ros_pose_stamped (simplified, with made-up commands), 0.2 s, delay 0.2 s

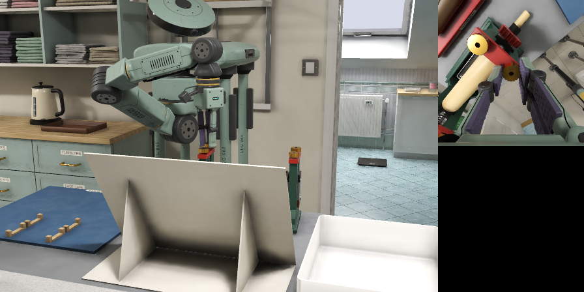R 572 253 1075, 0 1 -100, -66 -75 -1, 24. Base. Camera 1814 730 1358, -92 -33 -22, -34 94 -1
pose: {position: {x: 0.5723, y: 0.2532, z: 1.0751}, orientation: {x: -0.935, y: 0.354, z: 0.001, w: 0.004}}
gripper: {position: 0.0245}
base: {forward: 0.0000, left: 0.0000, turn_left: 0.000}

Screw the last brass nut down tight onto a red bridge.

pose: {position: {x: 0.5724, y: 0.2518, z: 1.0741}, orientation: {x: -0.838, y: 0.546, z: -0.002, w: 0.002}}
gripper: {position: 0.0212}
base: {forward: 0.0000, left: -0.0002, turn_left: 0.000}
